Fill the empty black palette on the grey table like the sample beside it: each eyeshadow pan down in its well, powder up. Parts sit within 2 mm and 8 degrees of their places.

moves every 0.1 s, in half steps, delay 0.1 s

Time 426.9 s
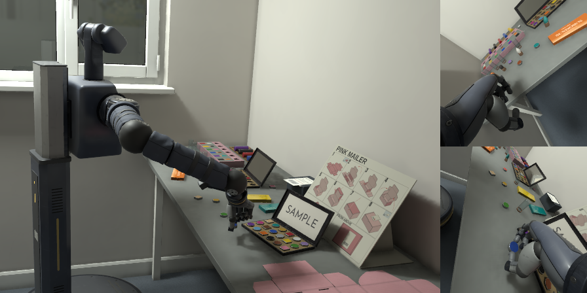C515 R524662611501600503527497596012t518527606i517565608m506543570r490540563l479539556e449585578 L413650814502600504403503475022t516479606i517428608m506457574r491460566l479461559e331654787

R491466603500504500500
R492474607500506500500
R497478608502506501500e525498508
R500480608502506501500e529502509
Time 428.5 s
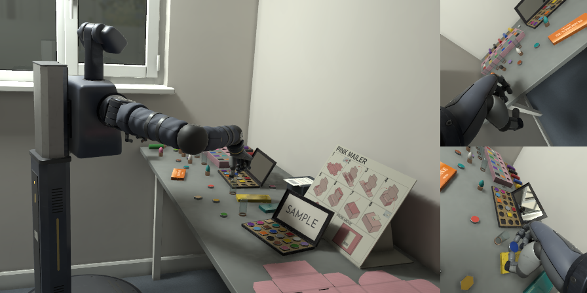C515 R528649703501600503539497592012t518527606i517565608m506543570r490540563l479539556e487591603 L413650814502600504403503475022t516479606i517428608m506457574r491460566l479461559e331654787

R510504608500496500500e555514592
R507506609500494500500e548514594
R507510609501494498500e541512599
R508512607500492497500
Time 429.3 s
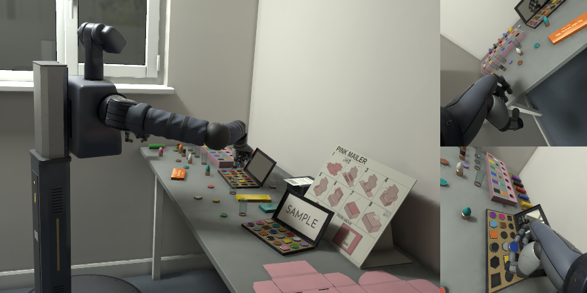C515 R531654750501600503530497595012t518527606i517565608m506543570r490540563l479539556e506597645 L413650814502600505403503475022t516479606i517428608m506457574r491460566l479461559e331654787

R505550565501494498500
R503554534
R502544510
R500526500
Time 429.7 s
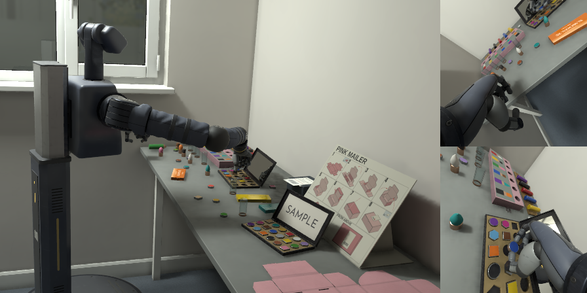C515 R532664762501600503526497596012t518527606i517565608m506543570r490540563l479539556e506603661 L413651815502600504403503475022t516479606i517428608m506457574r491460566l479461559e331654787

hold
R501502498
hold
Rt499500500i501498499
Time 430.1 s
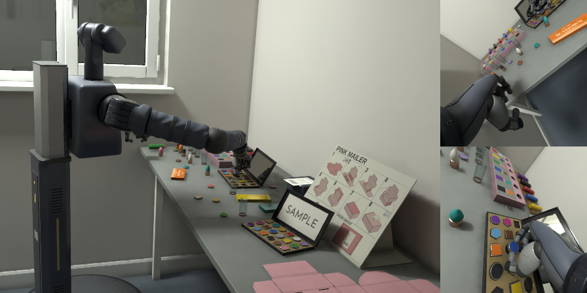C515 R533666762501600503526496596012t518527606i517565608m506543570r490540563l479539556e505605661 L413651814502600504403503475022t516479606i517428608m506457574r491460566l479461559e331654787

hold
hold
hold
R500504500
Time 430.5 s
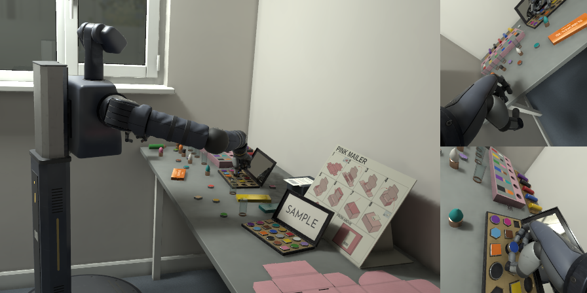C515 R533666762501600503526496596013t517526606i518565608m506543570r490540563l479539556e505605661 L413651814502600504403503475022t516479606i517428608m506457574r491460566l479461559e331654787

R501508498e502496504
R500508497
R500506497
R500504500
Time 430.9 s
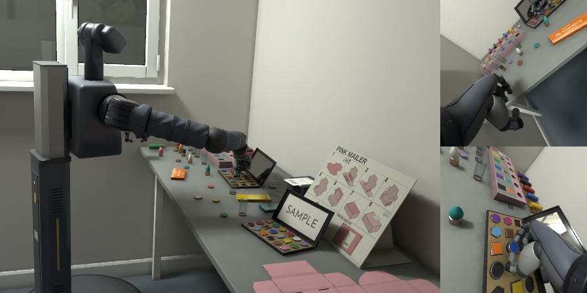C515 R533668761501600503526496596013t517526606i518565608m506543570r490540563l479539556e505604661 L413651814502600504403503475022t516479606i517428608m506457574r491460566l479461559e331654787

hold
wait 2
Ri500499500
Ri500499500
Rt500498500i500502500
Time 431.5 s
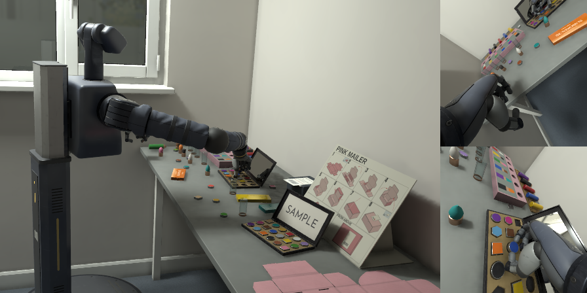C515 R533668761501600503526496596013t517526606i518565608m506543570r490540563l479539556e505605661 L413650814502600504403503475022t516479606i517428608m506457574r491460566l479461559e331654787

Rt500497500i500503500
Rt500495500i500504499
Ri500503500
Rt499497500
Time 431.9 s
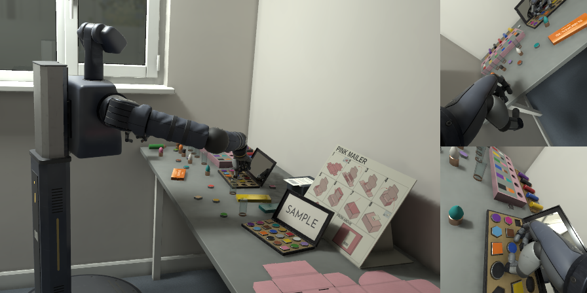C515 R533668761501600503526496596017t517524606i518568608m506543570r490540563l479539556e505605661 L413650814502600504403503475022t516479606i517428608m506457574r491460566l479461559e331654787

hold
hold
R500498500
R500492500t499499501
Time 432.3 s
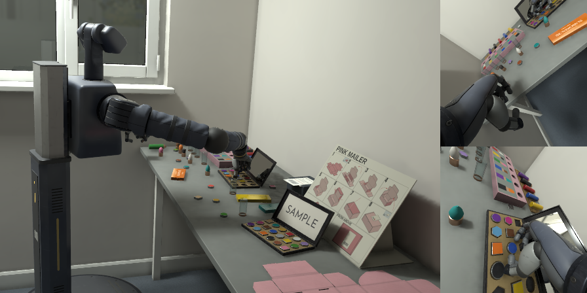C515 R533668761501600503526497596020t517521606i518570608m506543570r490540563l479539556e505605661 L413650814502600504403503475022t516479606i517428608m506457574r491460566l479461559e331654787

R500484500t500500501i500501500
R494472500500498500500t500501500i499501500m500500502r500500502l500500502
R486460504498494499500t501502500i499501500m500500503
R469464515500486497500
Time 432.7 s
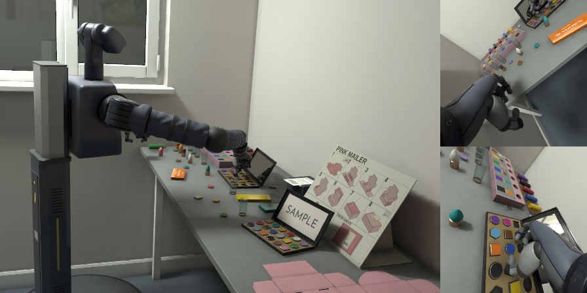C515 R532665761501600503526496597020t516521607i518570608m506543571r491540563l479539557e506603661 L413651814502600504403503475022t516479606i517428608m506457574r491460566l479461559e331654787

R445480527500476494500r500500502l500500501
R428490541499470492500m500500501l500500501
R423490550498466490500e497492540
R423484555499466489500e496488547
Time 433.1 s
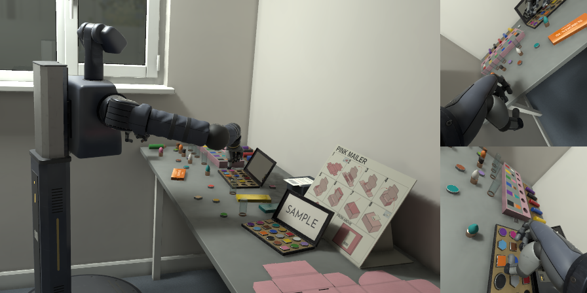C515 R522659767505600503511496599019t517523607i517571608m506543573r491540566l479539559e506602663 L413650814502600504403503475022t516479606i517428608m506457574r491460566l479461559e331654787

R425478560501466490500
R427476564501464490500
R425476565502464491500
R421480567503466490500
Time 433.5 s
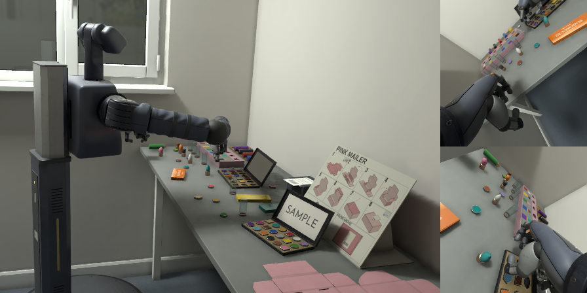C515 R506655780512599505484497599019t517523607i517571608m506543574r491540566l478539559e504600675 L413650814502600504403503475022t516479606i517428608m506457574r491460566l479461559e332654787

R420486566503466490500e478494568
R418494564503466490500e474496567
R417498563505466491500e470504566
R415504562505466491500e464512567
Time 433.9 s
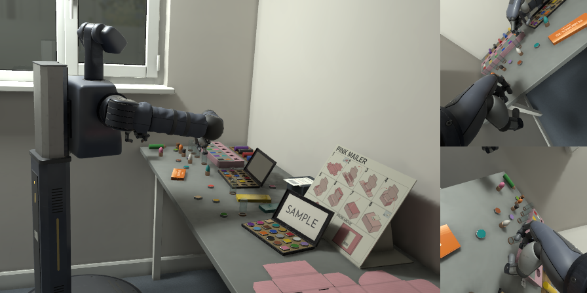C515 R490652794517598511459497591019t517523607i517571608m506543574r491540566l478539559e500599689 L413650815502600505403503475022t516479606i517428608m506457574r491460566l479461559e331654787

R415510562507466492500e460514565
R418520559507466492500
R423532555507468492500
R441544544507474495500
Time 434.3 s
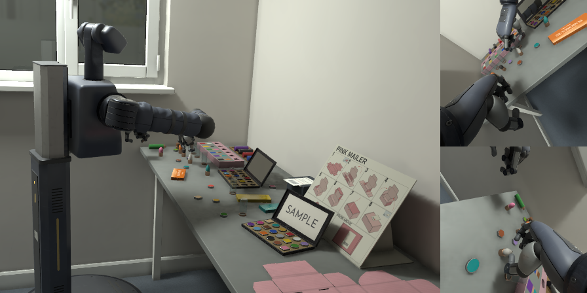C515 R472654808519596519437497578019t517523607i517571608m506543574r491540566l478539559e491602704 L413650814502600504403503475022t516479606i517428608m506457574r491460566l479461559e331654787

R468556525504486498500
R492550512501494498500
R502532507501498498500
R505516504
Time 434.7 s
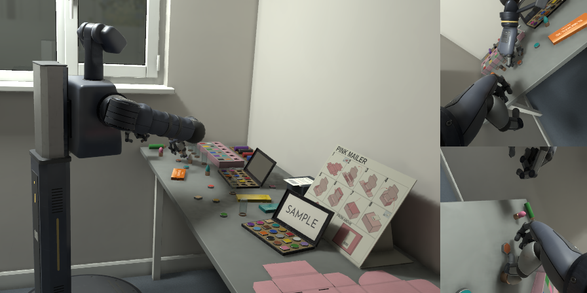C515 R464665815519595524428497569019t517523607i517571608m506543574r491540566l478539559e483609711 L413651815502600504403503475022t516479606i517428608m506457574r491460566l479461559e331654787

hold
R500500500
hold
hold
hold
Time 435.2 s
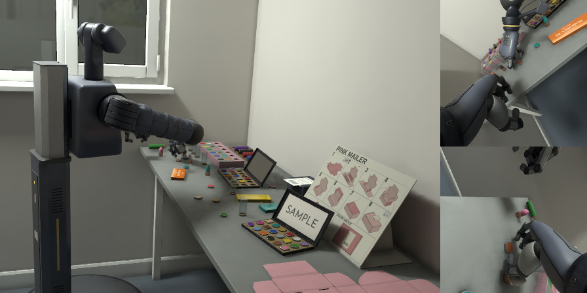C515 R464667816519595524428497569019t517523607i517571608m506543574r491540566l478539559e482611711 L413650814502600504403503475022t516479606i517428608m506457574r491460566l479461559e331654787

R499514502t500505500i500495500
R499526504500502500500
R499524504i500495500
R500510503i501495500
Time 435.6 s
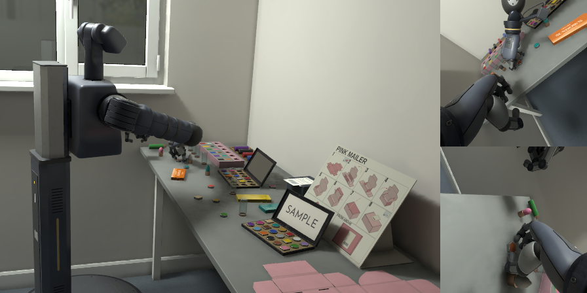C515 R464670816519595524428497570013t517527607i517566608m506543574r491540566l478539559e481612712 L413651814502600504403503475022t516479606i517428608m506457574r491460566l479461559e331654787

Rt501502500i501495500
Rt500498499i500499499
Rm500500498r499500498l501500499
Rt500499499l501500498
